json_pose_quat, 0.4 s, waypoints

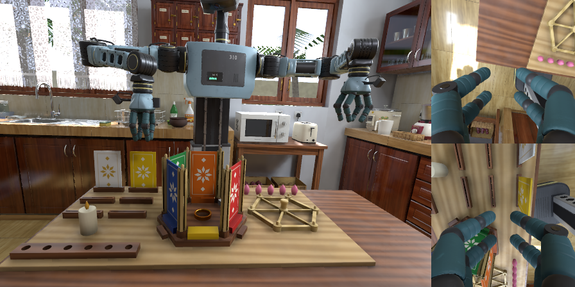R 345 -320 223, 4 -1 -100, -98 21 -4, 18, tips 19 -17 131, 19 17 131, -19 17 131, -19 -17 131. L 445 372 304, 0 0 -100, 0 -100 0, 32, tips 19 24 131, 19 -24 131, -19 -24 131, -19 24 131. Base. Camera 1060 -259 347, -95 24 -20, 23 97 4
{"right": {"position": [0.345, -0.320, 0.223], "rotation": [0.012, -0.630, 0.777, -0.014], "gripper": 0.018, "thumb": [0.019, -0.017, 0.131], "index": [0.019, 0.017, 0.131], "middle": [-0.019, 0.017, 0.131], "ring": [-0.019, -0.017, 0.131]}, "left": {"position": [0.445, 0.372, 0.304], "rotation": [0.000, -1.000, 0.000, 0.001], "gripper": 0.032, "thumb": [0.019, 0.024, 0.131], "index": [0.019, -0.024, 0.131], "middle": [-0.019, -0.024, 0.131], "ring": [-0.019, 0.024, 0.131]}, "base": [0.000, 0.000, 0.000]}

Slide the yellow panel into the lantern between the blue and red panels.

{"right": {"position": [0.297, -0.327, 0.156], "rotation": [0.009, -0.639, 0.769, -0.013], "thumb": [0.019, -0.018, 0.131]}, "left": {"position": [0.444, 0.372, 0.304], "index": [0.019, -0.025, 0.131], "middle": [-0.019, -0.025, 0.131]}}
